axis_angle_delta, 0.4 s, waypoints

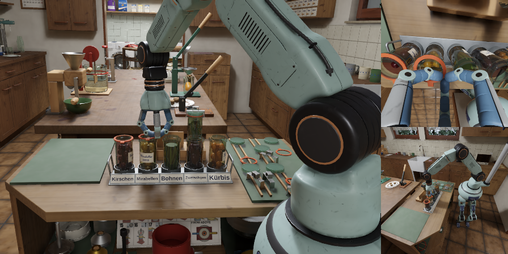R 92 -538 132, -2 6 -100, -69 72 6, 4, tips 0 -12 132, 8 5 132, -8 5 132. Base. Camera 407 341 465, -42 -86 -30, -90 43 3

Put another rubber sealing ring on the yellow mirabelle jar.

position: 0.0 0.0 0.0; rotation: 0.18 -0.98 -0.11 0.1; gripper: 1.5; thumb: 0.0 -0.5 0.0; index: 0.4 0.2 0.0; middle: -0.6 0.3 0.0
base: 0.0 0.0 0.0
